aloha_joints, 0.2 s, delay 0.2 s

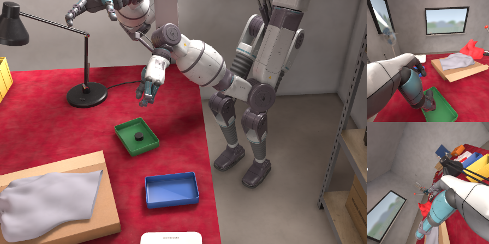R joints 60 34 -22 132 4 -68 125, 759 -148 417, 74 66 -10, 66 -75 -1, 119, tips 21 -14 152, 30 130 154, 6 130 154. L joints 54 4 -34 116 -33 -100 82, 752 39 160, 54 -13 -83, -54 -81 -22, 31, tips 24 -22 135, 24 -94 136, 9 -54 93. Torso joints 415. Camera 1470 921 984, -56 -53 -63, -67 74 -3
[0.937, 0.067, -0.585, 2.020, -0.571, -1.749, 1.437, 0.26, 0.024, -0.022, 0.135, 0.024, -0.094, 0.136, 0.009, -0.054, 0.093, 1.041, 0.595, -0.384, 2.306, 0.063, -1.192, 2.182, 1.00, 0.021, -0.014, 0.152, 0.030, 0.130, 0.154, 0.006, 0.130, 0.154, 0.415]

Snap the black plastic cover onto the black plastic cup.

[0.894, 0.130, -0.631, 2.085, -0.633, -1.624, 1.598, 0.26, 0.024, -0.022, 0.135, 0.024, -0.094, 0.137, 0.009, -0.054, 0.093, 1.043, 0.595, -0.384, 2.306, 0.063, -1.194, 2.181, 1.00, 0.021, -0.014, 0.152, 0.030, 0.130, 0.154, 0.006, 0.130, 0.155, 0.415]
